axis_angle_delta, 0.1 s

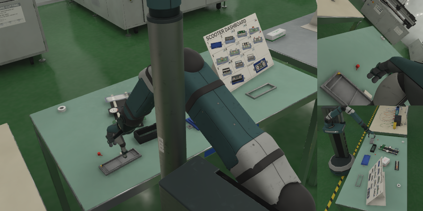R 79 650 73, 0 0 -100, 6 100 0, 70, tips 15 4 125, 24 89 125, 7 89 125. Base. Camera -361 -186 871, 51 66 -56, 76 -64 -7

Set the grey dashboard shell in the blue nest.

position: 0.0 0.1 0.0; rotation: -0.13 0.89 0.43 0.1; gripper: 7.0; thumb: 0.0 -0.1 -0.1; index: 0.0 0.0 0.0; middle: 0.0 0.0 0.0
base: -0.4 0.0 -0.1
